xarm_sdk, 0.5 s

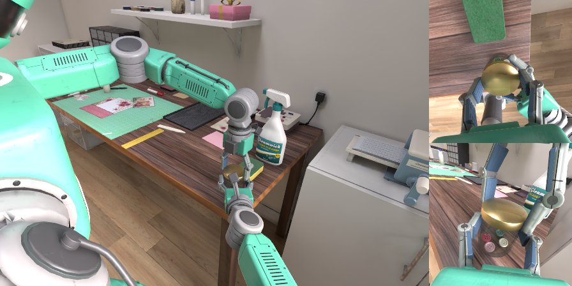R 524 -75 46, 65 75 -13, 76 -66 1, 67. L 524 -76 79, 0 1 -100, 20 -98 -1, 66. Base. Camera 67 -460 540, 59 62 -52, 73 -68 3
right.set_servo_cartesian([524.4, -75.0, 46.0, 175.8, -82.7, 53.2])
right.set_gripper_position(488)
left.set_servo_cartesian([523.7, -76.3, 78.9, -179.3, 0.2, 11.7])
left.set_gripper_position(487)
base.move(0.0, 0.0, 0.0)

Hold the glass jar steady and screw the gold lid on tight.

right.set_servo_cartesian([523.7, -74.3, 46.3, 178.6, -82.9, 51.5])
right.set_gripper_position(420)
left.set_servo_cartesian([523.8, -76.5, 77.9, -180.0, -0.1, -0.1])
left.set_gripper_position(412)
